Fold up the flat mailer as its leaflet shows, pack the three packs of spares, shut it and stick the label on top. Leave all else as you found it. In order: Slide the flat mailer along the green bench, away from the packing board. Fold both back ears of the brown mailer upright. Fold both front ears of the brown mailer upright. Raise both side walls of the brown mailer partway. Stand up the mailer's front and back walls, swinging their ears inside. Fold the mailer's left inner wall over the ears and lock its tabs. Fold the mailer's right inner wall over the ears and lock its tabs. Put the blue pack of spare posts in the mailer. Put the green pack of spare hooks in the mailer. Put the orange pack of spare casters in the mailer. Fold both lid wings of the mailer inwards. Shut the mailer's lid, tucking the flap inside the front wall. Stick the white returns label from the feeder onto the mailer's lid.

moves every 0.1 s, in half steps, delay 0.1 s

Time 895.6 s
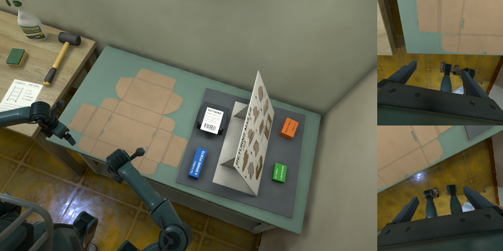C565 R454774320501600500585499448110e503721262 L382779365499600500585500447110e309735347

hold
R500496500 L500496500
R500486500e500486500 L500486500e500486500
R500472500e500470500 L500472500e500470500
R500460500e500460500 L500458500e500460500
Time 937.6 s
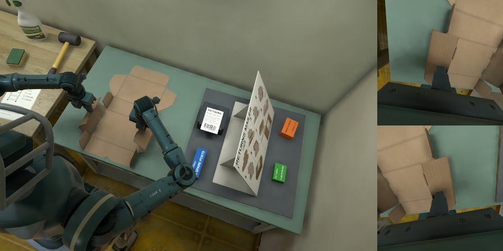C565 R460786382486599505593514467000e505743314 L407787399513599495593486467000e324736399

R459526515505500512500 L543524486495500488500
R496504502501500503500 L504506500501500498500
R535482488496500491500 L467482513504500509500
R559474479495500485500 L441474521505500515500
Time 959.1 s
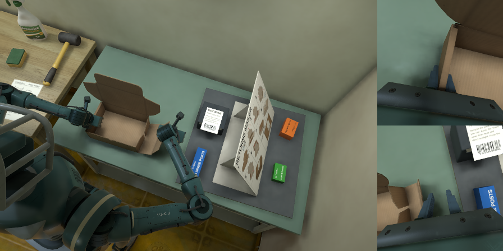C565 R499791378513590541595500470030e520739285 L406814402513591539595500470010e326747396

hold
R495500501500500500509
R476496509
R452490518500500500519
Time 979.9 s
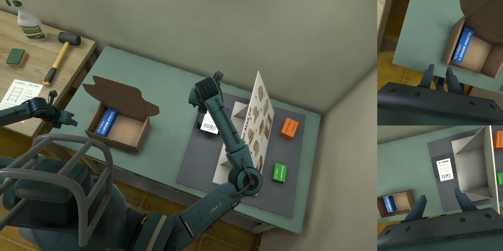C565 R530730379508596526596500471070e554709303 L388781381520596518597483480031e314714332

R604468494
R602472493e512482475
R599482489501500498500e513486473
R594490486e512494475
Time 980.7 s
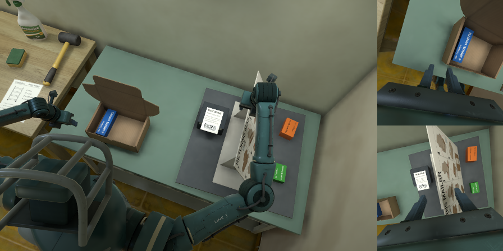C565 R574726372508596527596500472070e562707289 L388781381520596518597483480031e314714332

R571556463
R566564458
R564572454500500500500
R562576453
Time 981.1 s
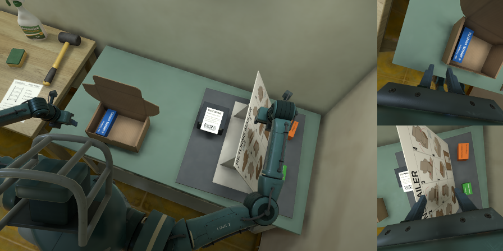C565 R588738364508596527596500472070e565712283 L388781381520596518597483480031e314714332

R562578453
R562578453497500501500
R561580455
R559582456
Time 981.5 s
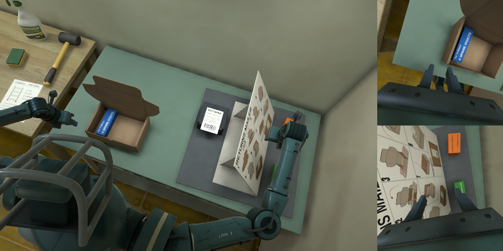C565 R601755354508596526596500472070e567718273 L388781381520596518597483480031e314714332

R554584460e502518473
R546590465
R539594469
R531600474499500502503
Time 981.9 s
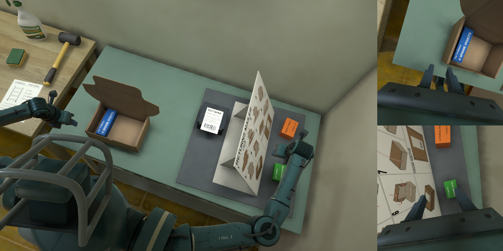C565 R614777345508596526596500472070e568725268 L388781381520596518597483480031e314714332

R529602478
R527596478
R515558486498500499500
R505520496
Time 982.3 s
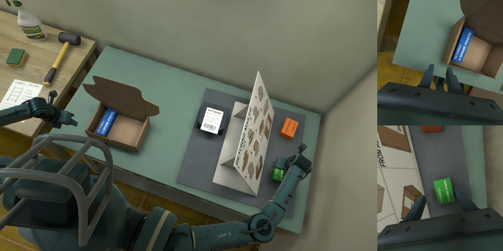C565 R619795341507597525596500472073e566731270 L388781381520596518597483480031e314714332

R500500500
hold
hold
hold
R504524498500500500497
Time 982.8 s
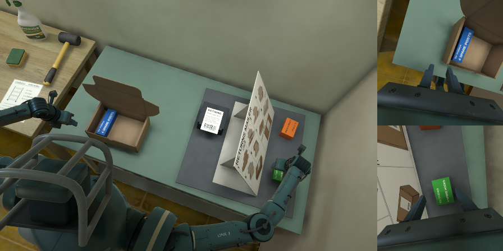C565 R619796341507597525596500472073e566732270 L388781381520596518597483480031e314714332

R508548495500498500500
R508554495
R505544499500500500497
R501538498500500500500
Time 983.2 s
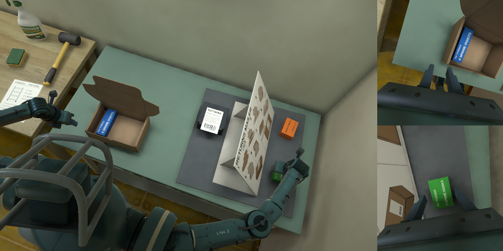C565 R620805340507597525596500473067e564736274 L388781381520596518597483480031e314714332

R500534500500500500497
R501520498
R500506500500500500497
hold
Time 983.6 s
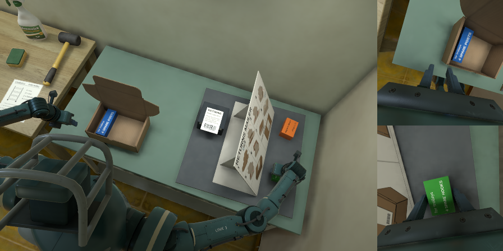C565 R620811340507597525596500473061e563738277 L388781381520596518597483480031e314714332

R500500500500500500497
hold
R499500502500500500497
R500498500
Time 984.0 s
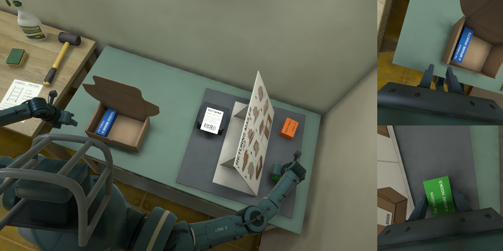C565 R620811340507597525596500473055e563738277 L388781381520596518597483480031e314714332

R500498500501500498497
hold
R500496500500500500500
R500472500499500502497
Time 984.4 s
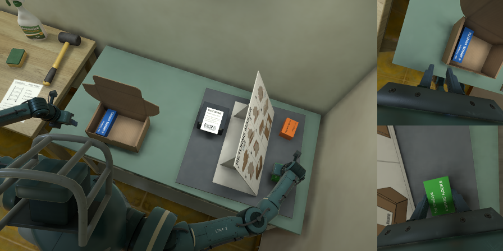C565 R620811340507597525596500473053e563738276 L388781381520596518597483480031e314714332

R500444500
R500430500e513464473
R500428500e511464477
R500430500500500500500e508468479
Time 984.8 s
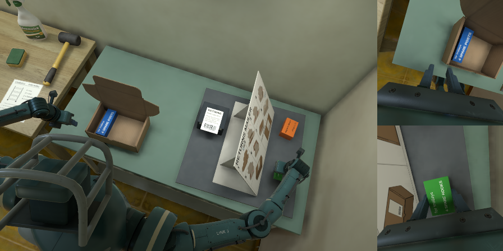C565 R620799340507597525596500473053e566732271 L388781381520596518597483480031e314715332

R500436500
R498462499
R500486500
hold
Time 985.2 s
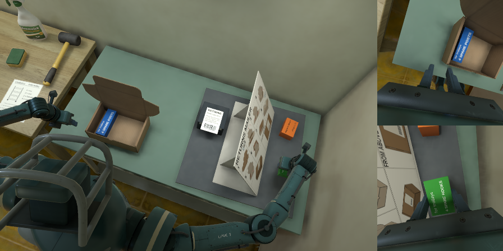C565 R620788340507597525596500473053e567728269 L388781381520596518597483480031e314714332

hold
R485460514
R468418527503502499500
R459400534
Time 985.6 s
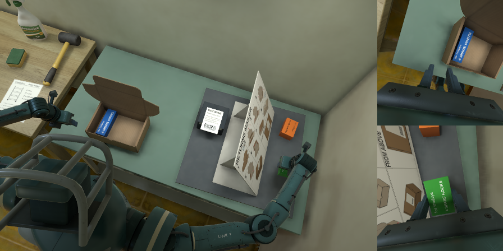C565 R619785341507597525596500473053e567727269 L389781381520596518597483480031e314714332

R456406535
R451412541500500500500
R444418544
R441420544501500498500e498470522
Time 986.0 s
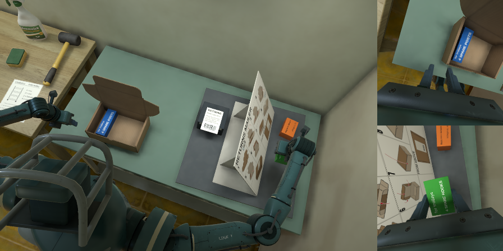C565 R608762350508596526596500472053e568720271 L388781381520596518597483480031e314714332

R439422545
R438422547
R438424547502500501500
R439424545
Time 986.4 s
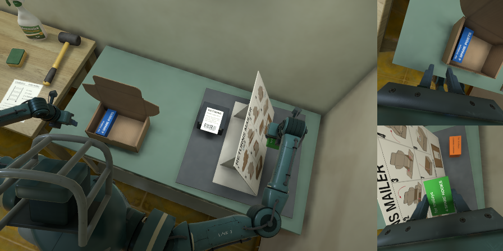C565 R594744360509596527596499472053e566714278 L388781381520596518597483480031e314714332

R437426544
R432430544
R432440541
R429452535
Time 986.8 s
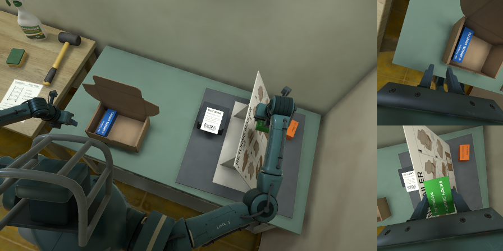C565 R580729369508596527596500472053e562708288 L388781381520596518597483480031e314714332

R424464530e484478523
R419476524
R412488520
R409502516
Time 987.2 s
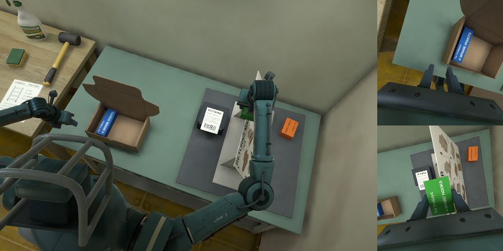C565 R563721375508596527596500472053e559705294 L388781381520596518597483480031e314714332

R405514512500500500500
R401524507
R398530503
R397534502
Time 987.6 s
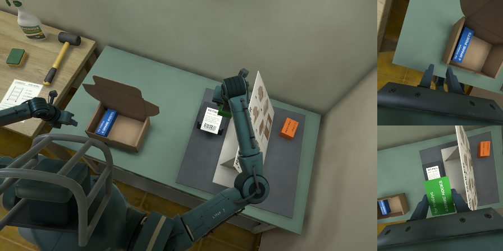C565 R541725377509596527596499472053e557708299 L388781381520596518597483480031e314714332

R397536502499500502500e482510531
R397536502e479508532
R395536501e474508536
R397536502
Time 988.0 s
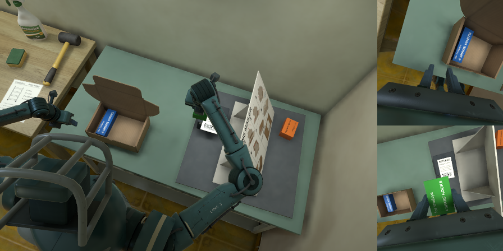C565 R518733378508596527596500471053e552710306 L388781381520596517597483480031e314714332

R398534503499502502500
R401538502
R401544502
R405548504
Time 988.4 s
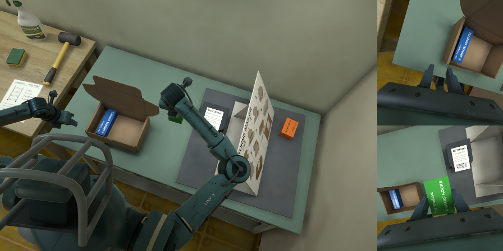C565 R496741378508596526596500470053e543713316 L388781381520596518597483480031e314714332

R411554506
R414560505498500499500e450518538
R418564505
R423570508499500502500
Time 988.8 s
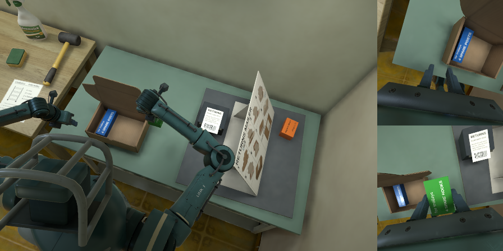C565 R476754379509596525595499470053e532718324 L388781381520596518597483480031e314715332

R425576509
R429582510
R432584509
R434586510
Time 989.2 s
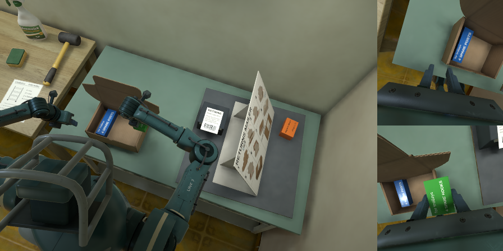C565 R462769380508597525595500470053e523725329 L388781381520596518597483480031e314715332

R437584509
R448580506e449534507
R462574506
R480570502
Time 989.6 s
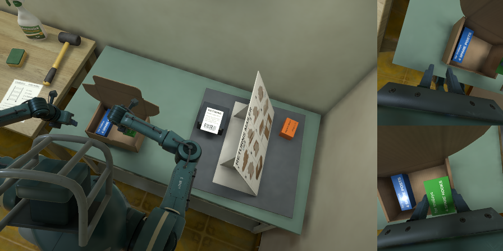C565 R448789382508597525595500470053e509735331 L388781381520596518597483480031e314714332

R494570499
R500570500
R500570500
R500558500
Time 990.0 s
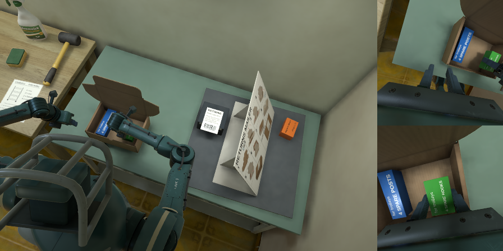C565 R446805383508597525595500470053e506743329 L388781381520596518597483480031e314714332

R501542498500500500507e493514496
R500522500
R500508500
hold
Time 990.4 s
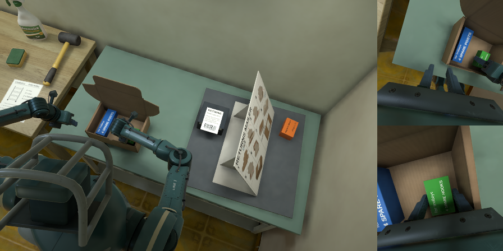C565 R446812383508597525595500470060e505745329 L388781381520596518597483480031e314714332

hold
hold
R500460500
R500422500
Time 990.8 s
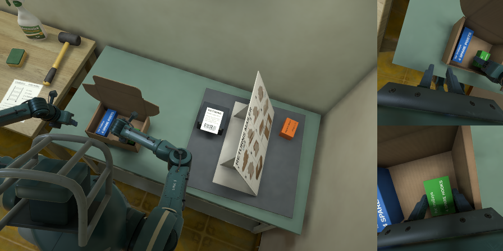C565 R446809382508597525595500470060e505744329 L388781381520596518597483480031e314714332

R503410502
R511414502500500500503e519454511
R528418500
R548422501500500500504
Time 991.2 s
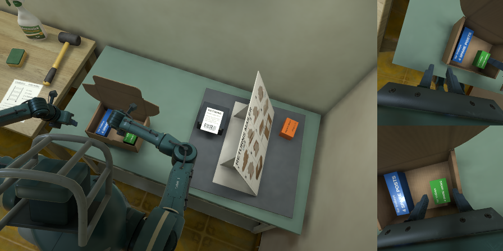C565 R449790382507596525596500470060e511735331 L388781381520596518597483480031e314714332

R569428501
R581432501500500500507
R587434502
R587434502
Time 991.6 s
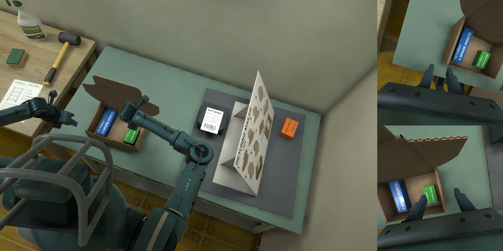C565 R466775383507596526596501470067e525728327 L388781381520596518597483480031e314714332

R587434502e560460473
R587434502501502498505
R588432501
R586436500
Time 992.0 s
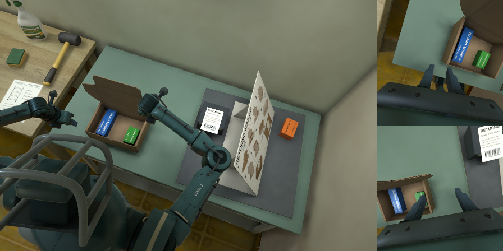C565 R485760383508596526595500470072e538720320 L388781381520596518597483480031e314714332

R585436501
R587434502500500500505
R587434502
R581438501
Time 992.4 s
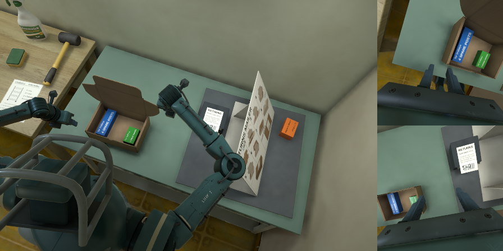C565 R501748384508596526595501470077e544715315 L388781381520596518597483480031e314714332

R548462501
hold
R502500501
hold
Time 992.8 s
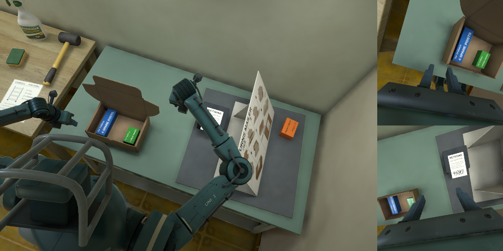C565 R510741384508596526595501470077e548712311 L388781381520596518597483480031e314714332

R500500500500502500500
B500498501
B501493504
B502487507
